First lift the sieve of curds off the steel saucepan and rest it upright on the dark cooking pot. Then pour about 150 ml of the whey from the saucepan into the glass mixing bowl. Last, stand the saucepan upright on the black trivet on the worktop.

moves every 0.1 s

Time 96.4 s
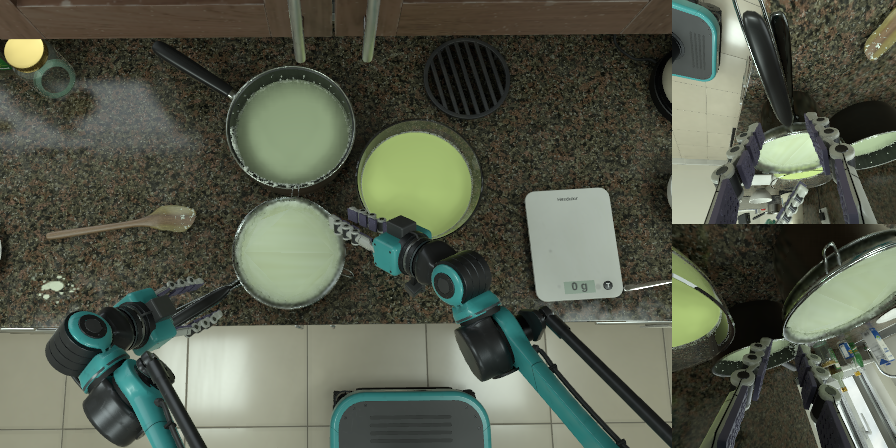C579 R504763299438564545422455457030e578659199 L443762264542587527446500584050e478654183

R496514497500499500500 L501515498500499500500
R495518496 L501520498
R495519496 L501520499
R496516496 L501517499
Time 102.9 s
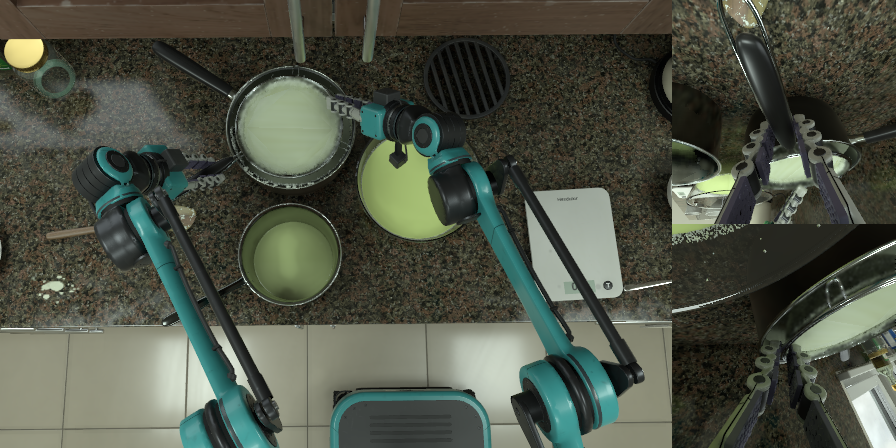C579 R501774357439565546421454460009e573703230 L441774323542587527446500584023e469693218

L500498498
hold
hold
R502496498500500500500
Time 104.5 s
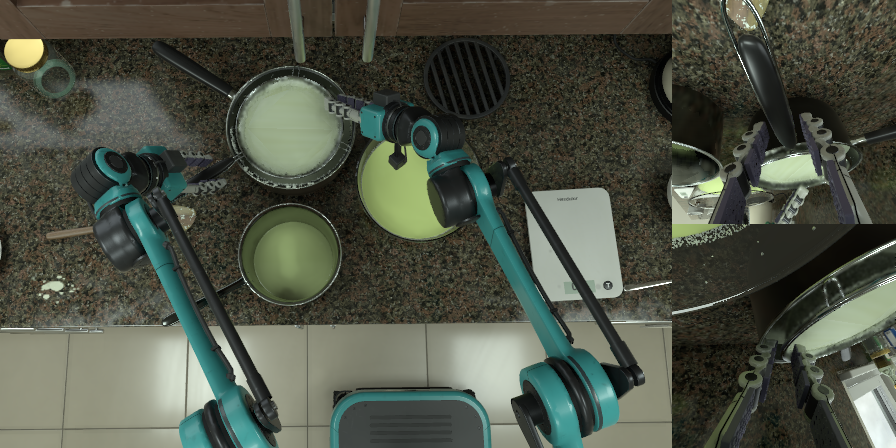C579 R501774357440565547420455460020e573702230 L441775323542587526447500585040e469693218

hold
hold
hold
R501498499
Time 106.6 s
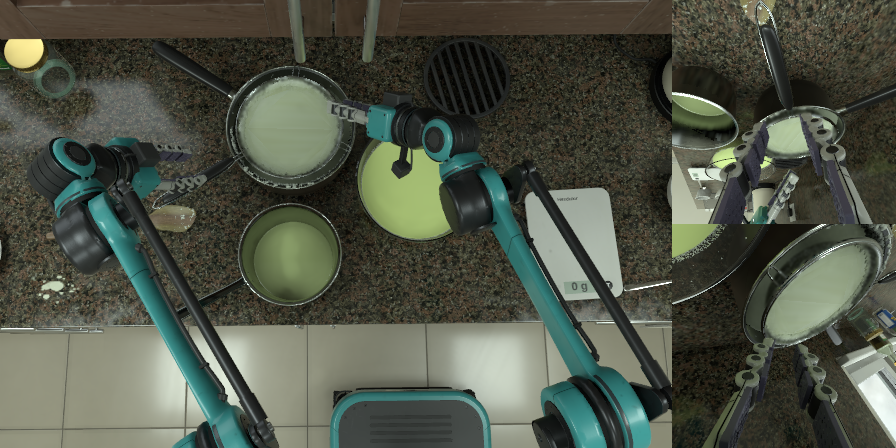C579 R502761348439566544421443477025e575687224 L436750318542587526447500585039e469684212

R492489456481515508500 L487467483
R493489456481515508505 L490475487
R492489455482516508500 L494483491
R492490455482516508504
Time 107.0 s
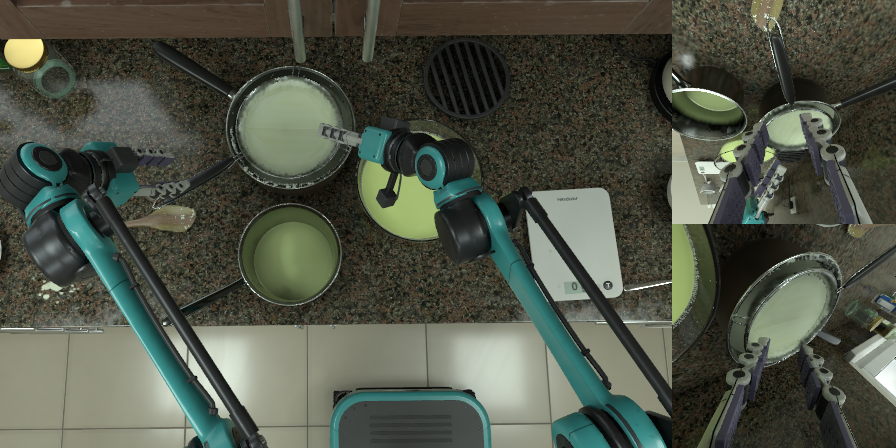C579 R499758335441569541425434502035e574676216 L432742314542587526447500585039e468681209

R492490455482516508500
R492492455482516507500
R492493456482517507500
R492494455482517507500
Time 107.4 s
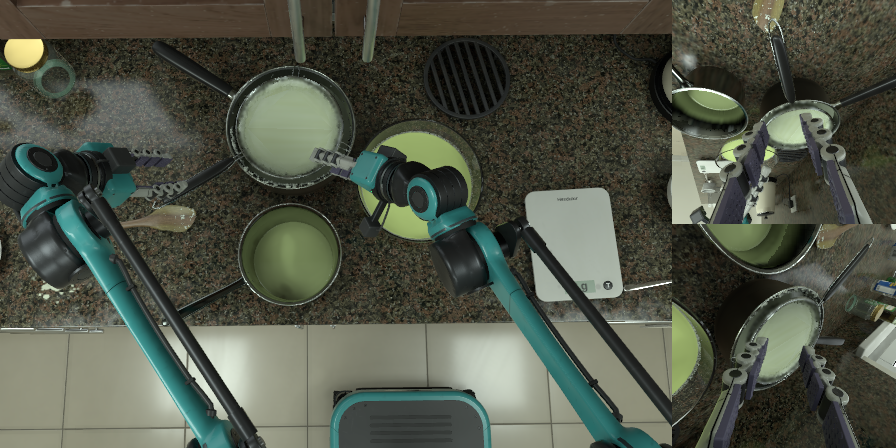C579 R497756321442572538433431528040e574668209 L431741313542587526447500585039e468681209

R492496455482517507500
R492497455482517507500
R492499456482517506500
R492500456482517506500
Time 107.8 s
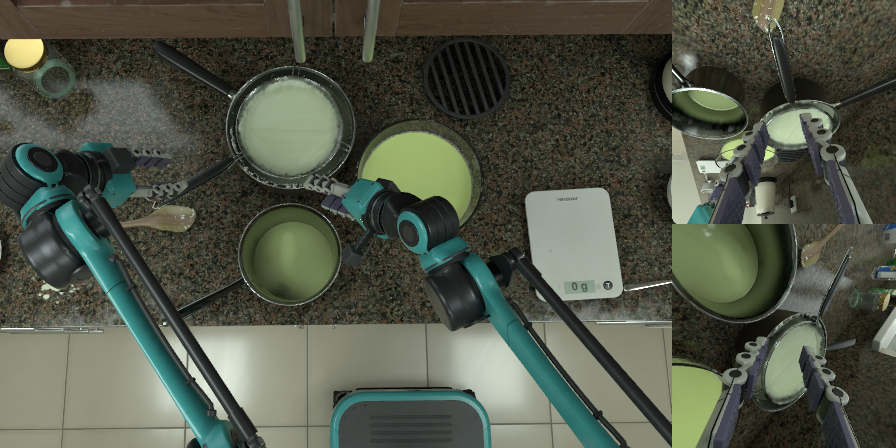C579 R494756307443575534445434552040e574662202 L431741313542587526447500585039e468681209

R492502455483517506500
R492503455483517505500
R492505455483518505500
R492505455483518505500
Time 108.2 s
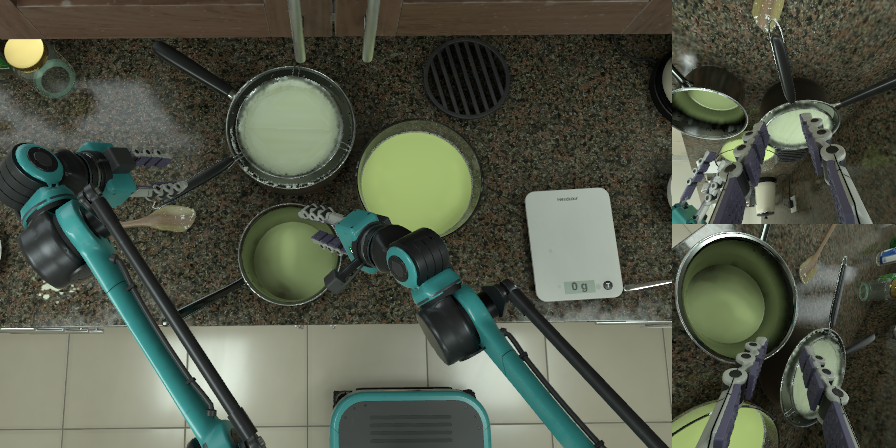C579 R491757294445577531461443572040e573658195 L431741313542587526447500585039e468681209

R492507456483518505500
R492508456483518505500
R492510456483518505500
R493511456483518504500
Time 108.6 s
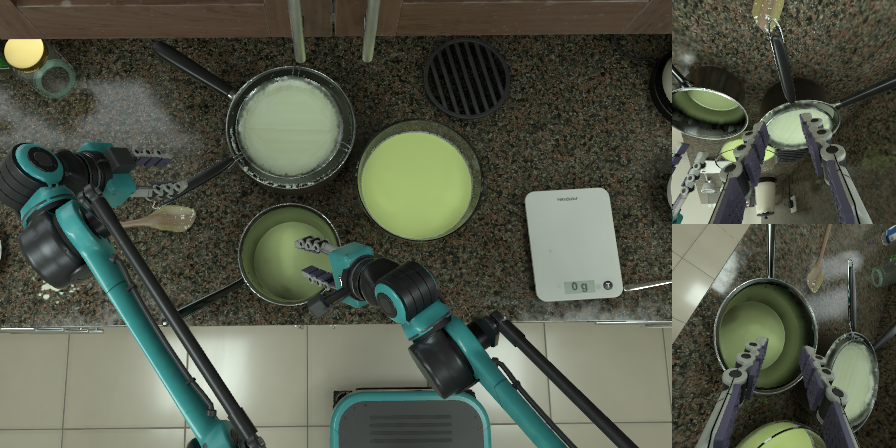C579 R488760280446580528480456587040e573655190 L431741313542587526447500585039e468681209

R493513457484518504500
R493514459485517503500
R494513464487515503500
R495512469488513503500
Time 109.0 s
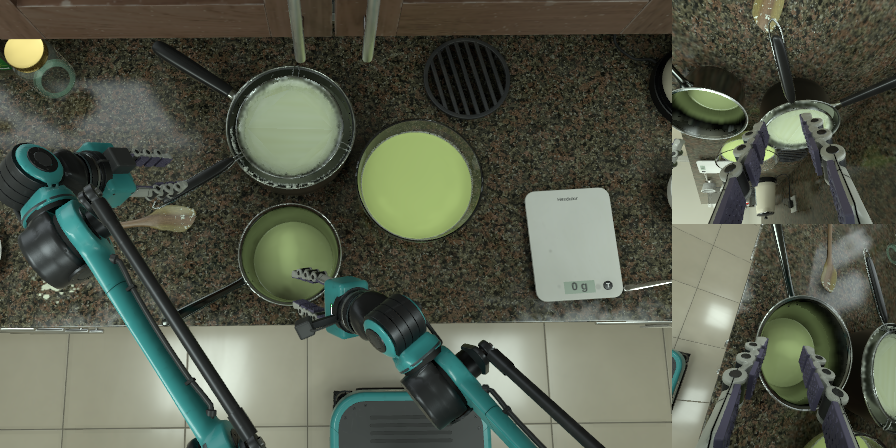C579 R485764268448582524499471596040e571654187 L431741313542587526447500585039e468681209

R496510476491510502500
R498507482493508501500
R499504488
hold
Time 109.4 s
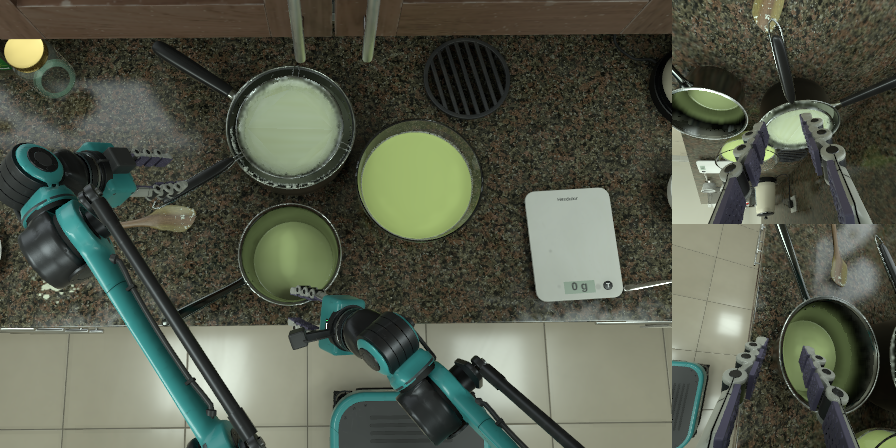C579 R484768261449583523509479597040e570654185 L431741313542587526447500585039e468681209

hold
hold
hold
R498502500
R496507501500500501500
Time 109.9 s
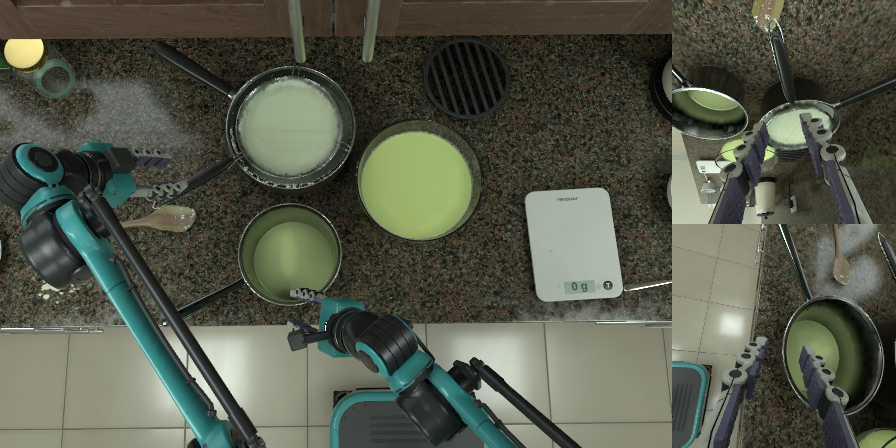C579 R484768261449583522509480597040e570654185 L431741313542587526447500585039e468681209

R492513503
R489519505
R485524506
R483528507
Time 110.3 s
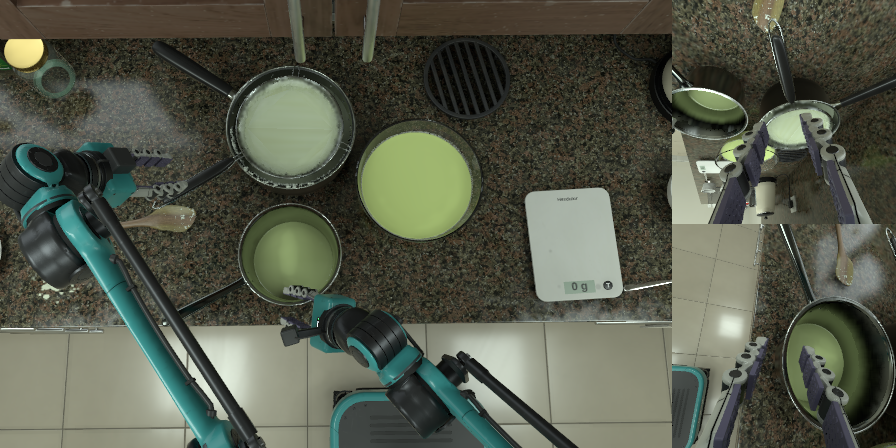C579 R480775263448583522509480597040e566658189 L431741313542587526447500585039e468681209

R482528507
R484527506
R487522505
R490516503
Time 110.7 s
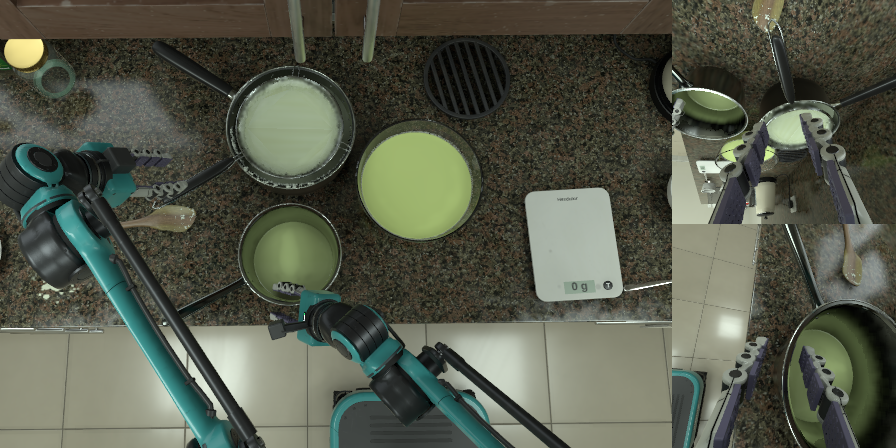C579 R474783265448583522509480597040e560664195 L431741313542587526447500585039e468681209

R494509502
hold
hold
R501499499500500500460
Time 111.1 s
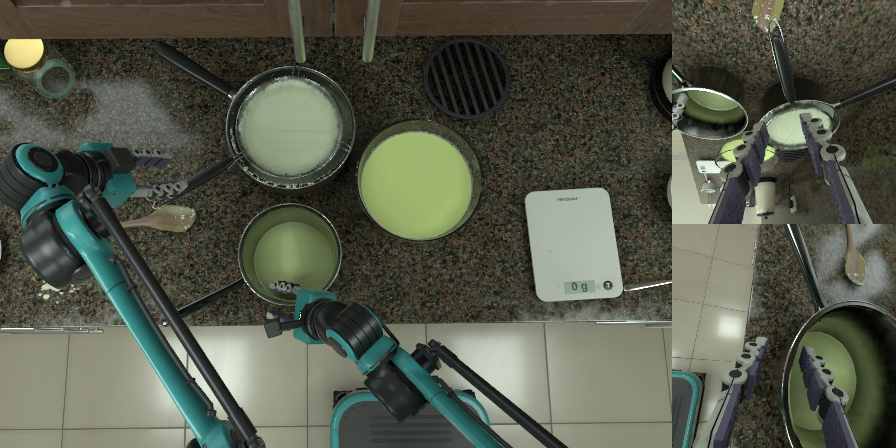C579 R473785266448583522509480597040e558667196 L431741313542587526447500585039e468681209

hold
hold
hold
hold
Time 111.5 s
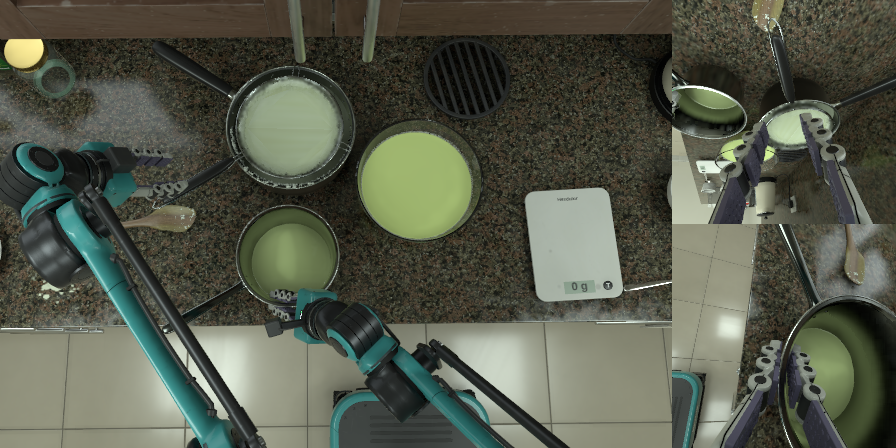C579 R473786266448583522510480597008e558667196 L432741313542587526447500585039e468681209

hold
hold
hold
R501494499
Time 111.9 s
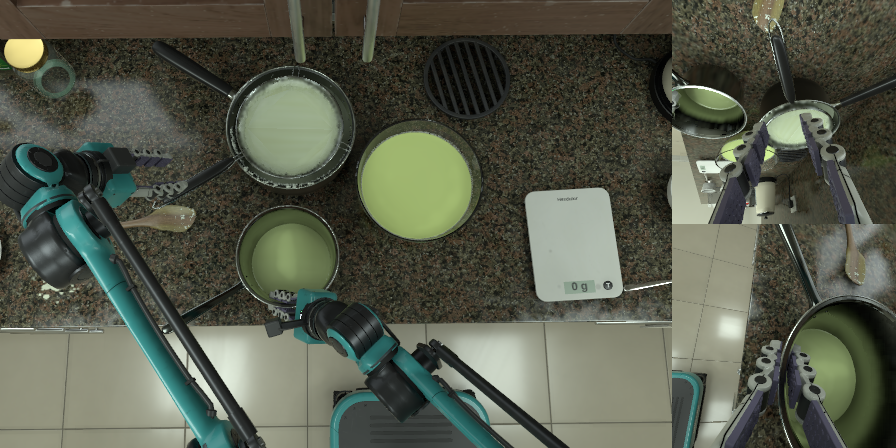C579 R473786266448583522510480598008e558667196 L431741313542587526447500585039e468681209

R501489499
R501481499
R502475499
R502471499
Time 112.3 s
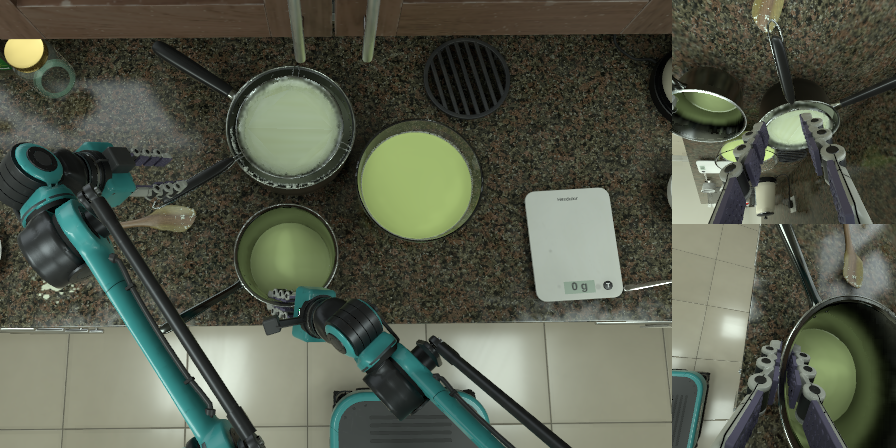C579 R473781266449583520509482598008e559665195 L431741313542587526447500585039e468681209

R502468498
R502471499
R502476499
hold
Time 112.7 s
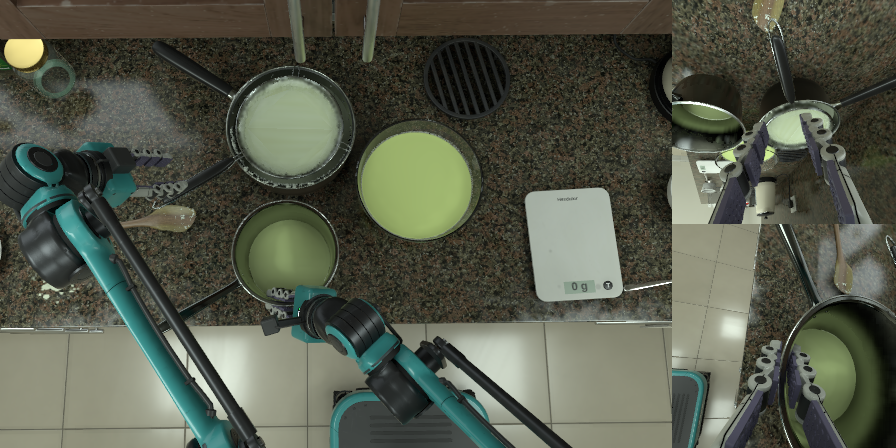C579 R473774265448583520509482598008e562661192 L431741313542587526447500585039e468681209

R502490499
hold
hold
R501496499503500500500
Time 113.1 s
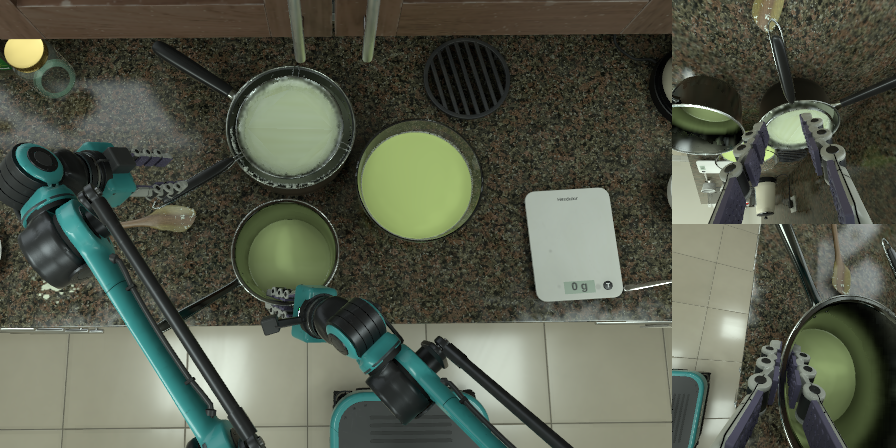C579 R473773266448583520509482598008e563660191 L431741313542587526447500585039e468681209

hold
hold
R502491498503500500500
R503485498
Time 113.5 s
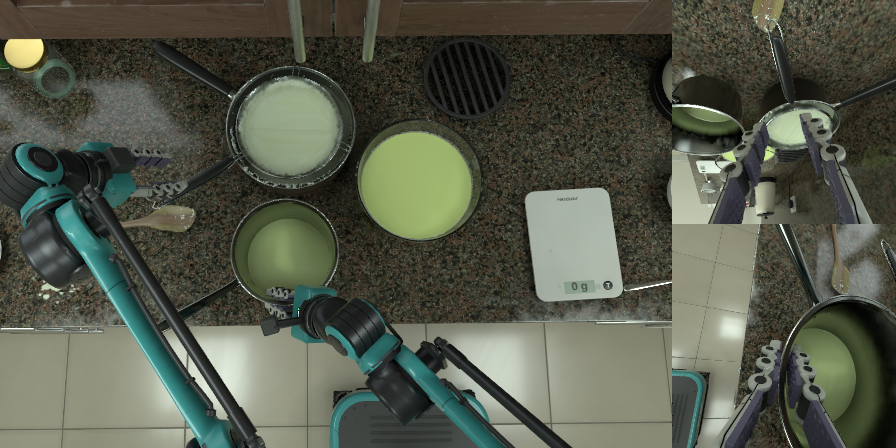C579 R473772266448583521509481598008e563660191 L431741313542587526447500585039e468681209

R503477498
R504470499503501500500
R505461499502502501500
R507454500501503501500
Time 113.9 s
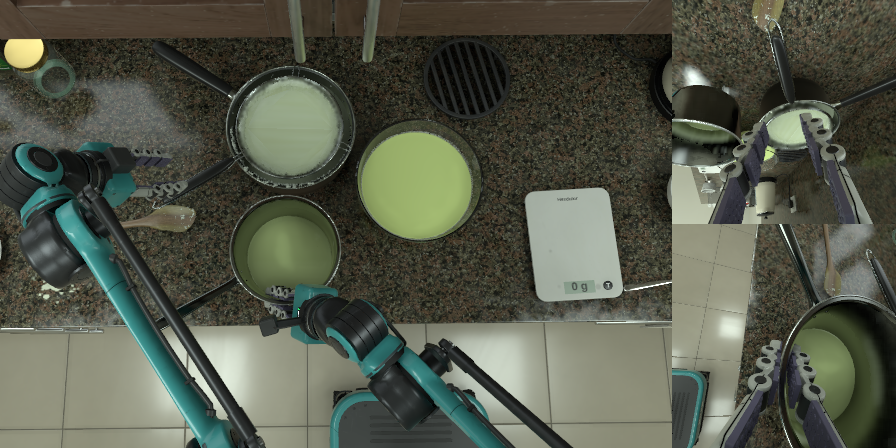C579 R474764266449583522511481598008e566657188 L431741313542587526447500585039e468681209

R511448502498504502500
R517447505495507502500
R524453509492510503500
R529462512490513504500
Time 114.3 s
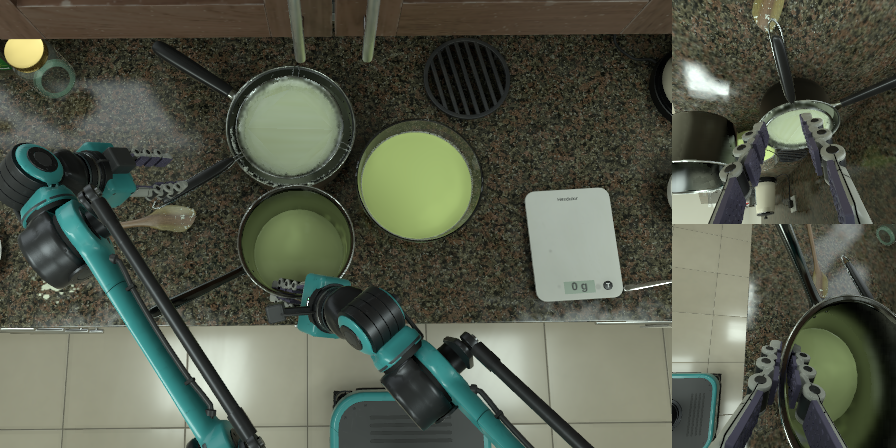C579 R479749268449584519519489598008e572652183 L431741313542587526447500585039e468681209

R532470515489515504500
R533475515488515504500
R534477516487515504500
R533479515487514505500
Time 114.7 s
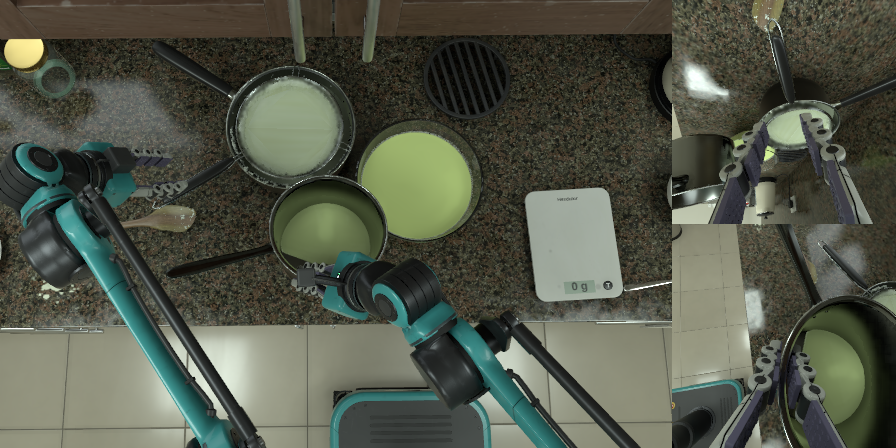C579 R489742273448584514534506594008e578650182 L431741313542587526447500585039e468681209

R532480516487513507500
R530481516487513508500
R529482516486512508500
R528483516486512508500
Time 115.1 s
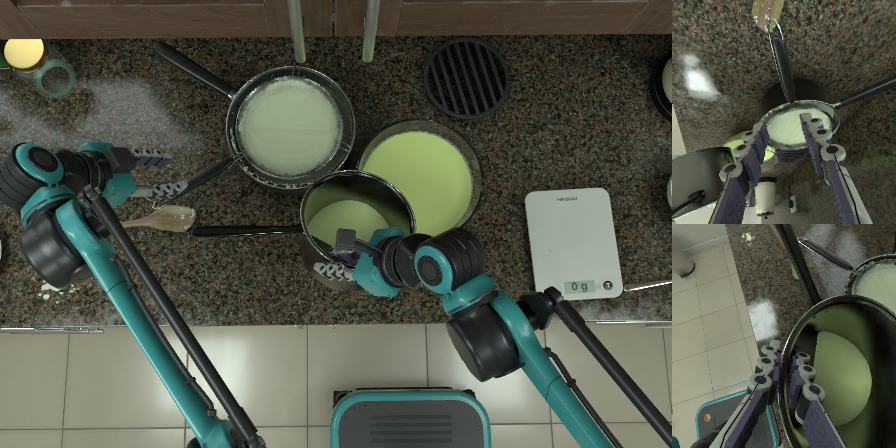C579 R497738278442581508546525586008e582650184 L431741313542587526447500585039e468681209

R527484515487511508500
R525485514488510507500
R523486511490508506500
R519487509492507505500
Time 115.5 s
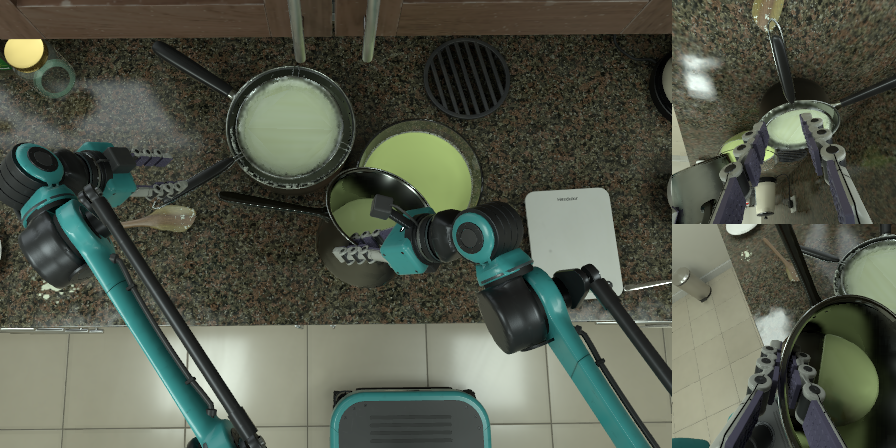C579 R505734283436577503551541576008e585651188 L431741313542587526447500585039e468681209

R515489507494506504500
R512491505496505503500
R508493503
hold
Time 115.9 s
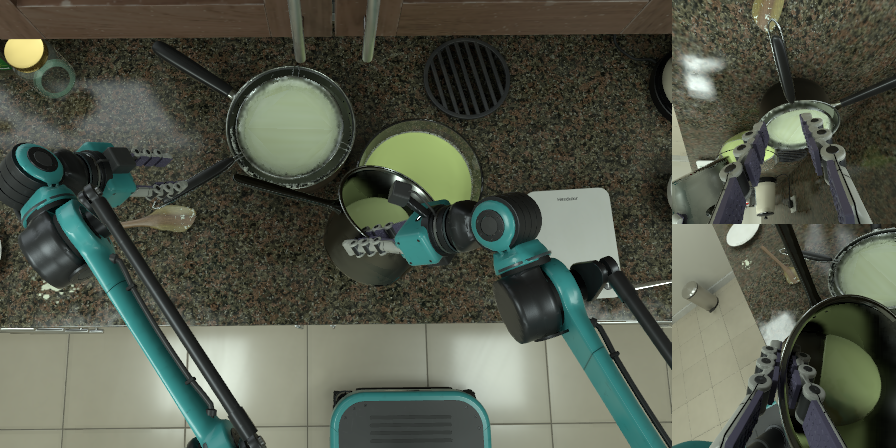C579 R508732285433574502553546571008e586651189 L431741313542587526447500585039e468681209

R503496499500500500500
hold
hold
hold
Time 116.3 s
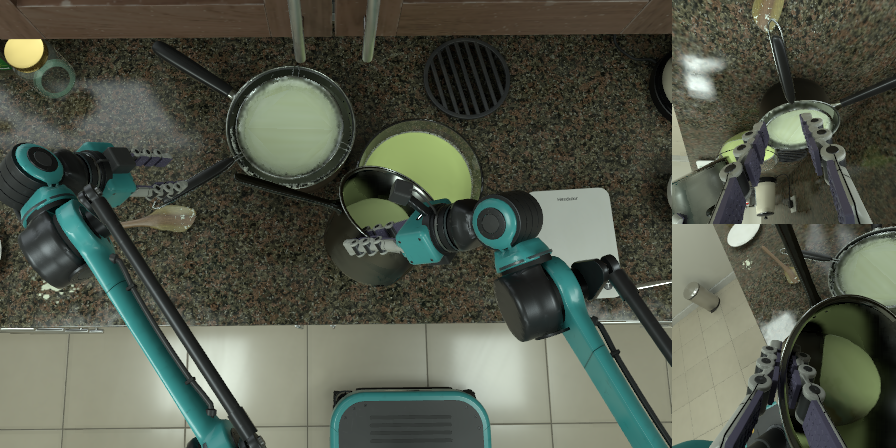C579 R508732285433574501553547570008e586651189 L431741313542587526447500585039e468681209

R504495501499500501500
R506493504496500502500
R509491509493500505500
R512490513491500507500
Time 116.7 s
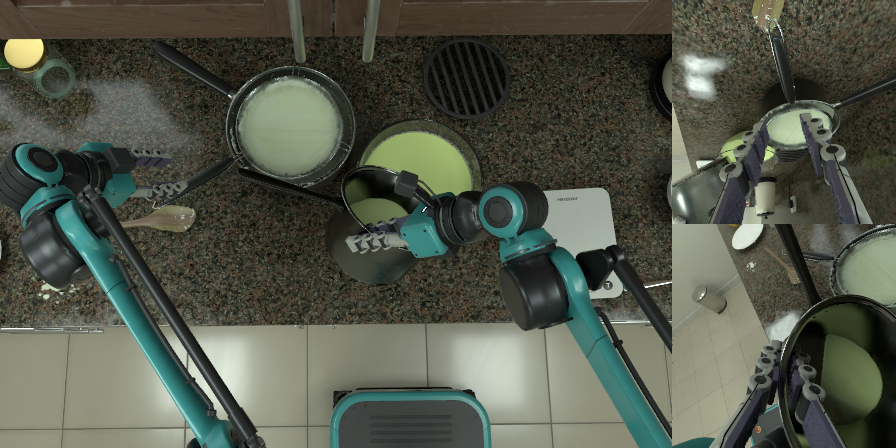C579 R509731286431572497552553567008e586652191 L431741313542587526447500585039e468681209

R516490518488500510500
R519490521486500511500
R521491523485500511500
R521492523486500511500
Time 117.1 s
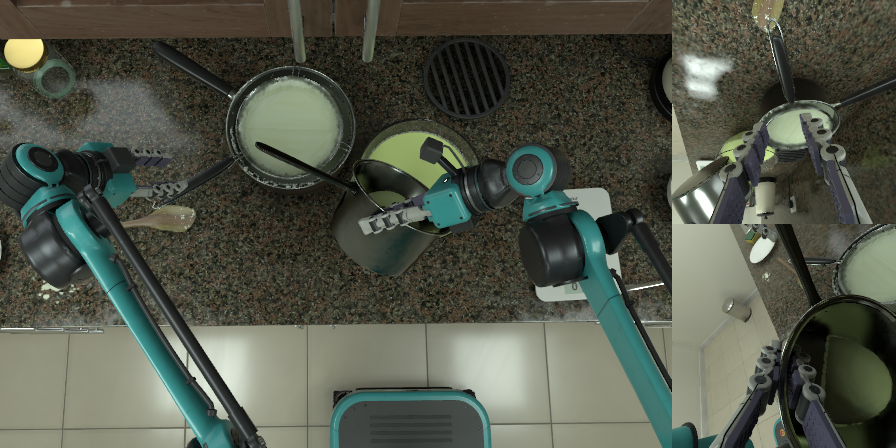C579 R514730293423562486544569558008e588658201 L431741313542587526447500585039e468681209

R518494519488501510500
R514495515490501508500
R511496511492500506500
R509496508493500505500
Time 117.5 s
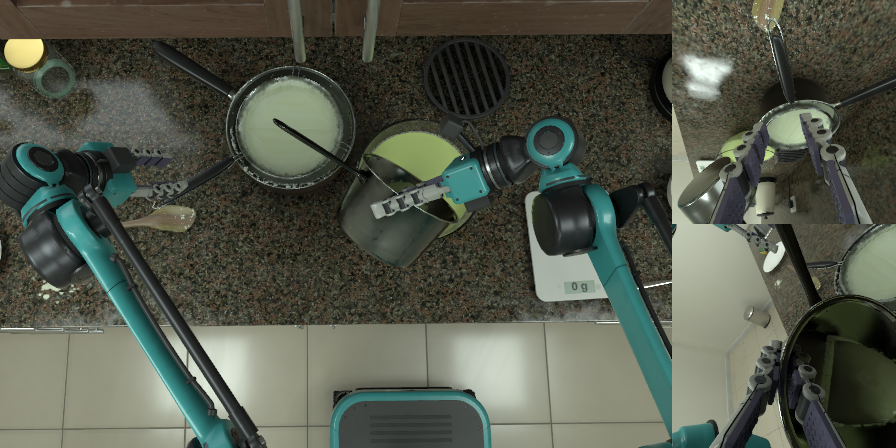C579 R518729299417553479538579549008e589665210 L431741313542587526447500585039e468681209

R509497508494500505500
R509498507494500505500
R508498507494500505500
R508498507494500505500
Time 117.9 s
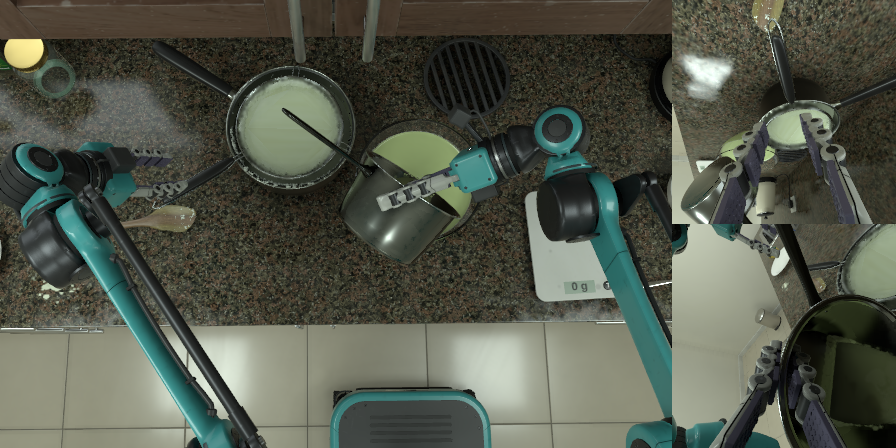C579 R520729301415546476533584543008e591669214 L431741313542587526447500585039e468681209

R508498507494500505500
R509498507494500505500
R509499507494500506500
R508499508494500506500
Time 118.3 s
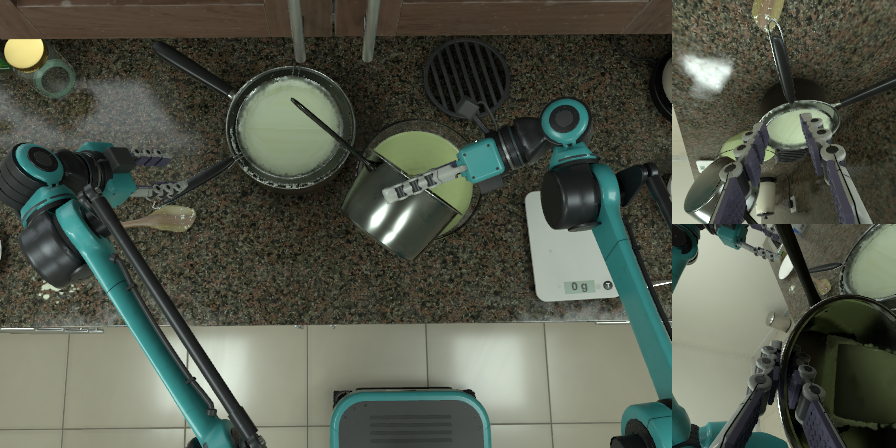C579 R523730304412540473529588537008e592674219 L431741313542587526447500585039e468681209

R508499508494500505500
R508499508494500505500
R508500507494500504500
R507500505495501505500
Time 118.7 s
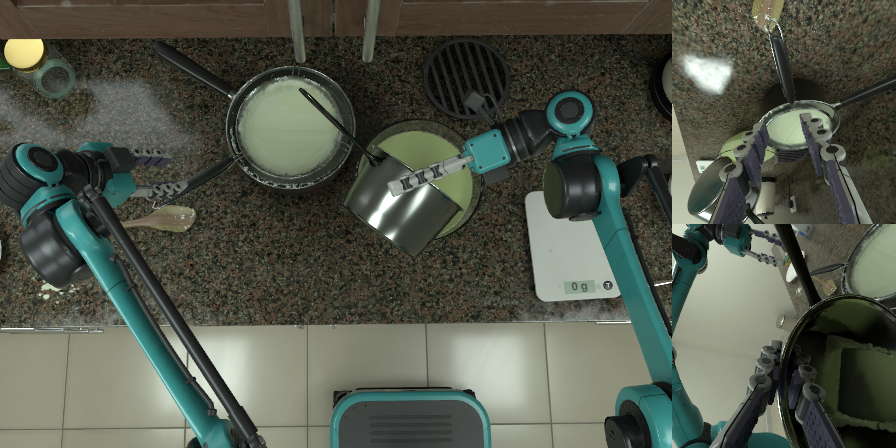C579 R525731307411534470524592531008e593679223 L431741313542587526447500585039e468681209

R506499503496501503500
R504498501
hold
hold
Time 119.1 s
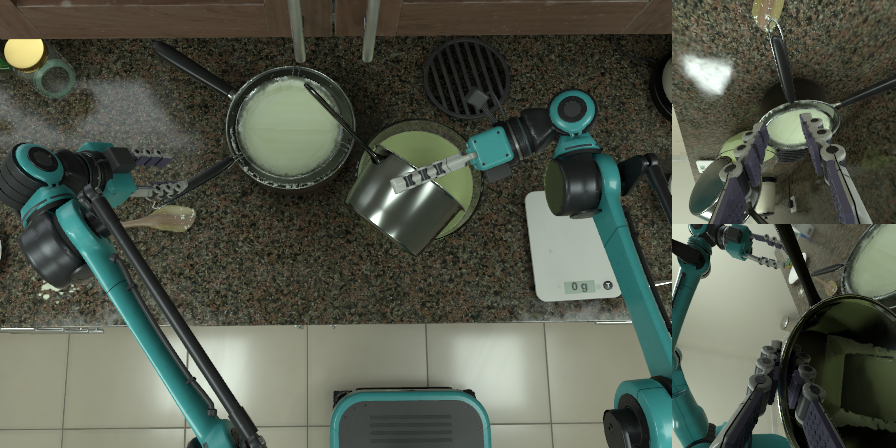C579 R525731308410531470523593529008e593681224 L431741313542587526447500585039e468681209

hold
hold
hold
hold
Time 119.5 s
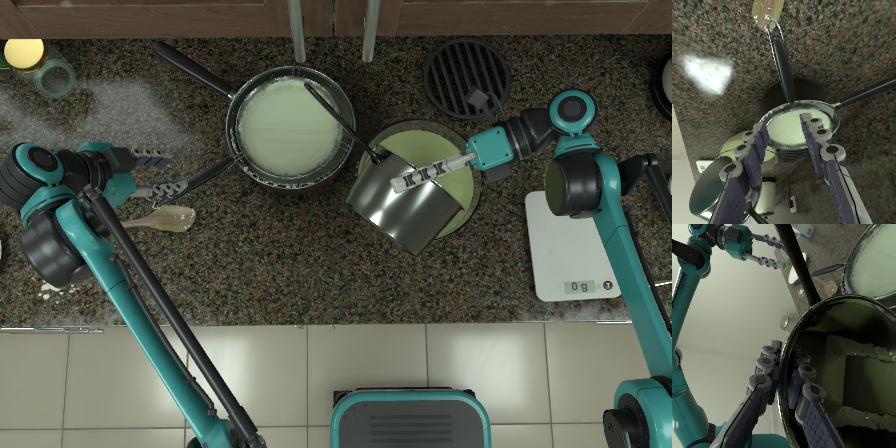C579 R525731308410531470523593529008e593681224 L431741313542587526447500585039e468681209

hold
hold
hold
R501496498
